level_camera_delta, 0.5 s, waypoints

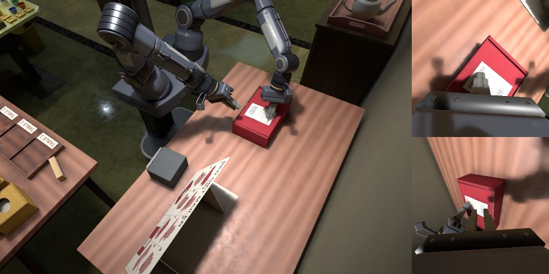R 64 810 689, 68 73 -8, -64 64 42, 14. L 204 864 676, -21 91 -35, -98 -22 0, 0. Base. Camera 955, -6 83 56, 100 7 0

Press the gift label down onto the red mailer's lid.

R445458444500500500546 L468498521500501500500 B500500500
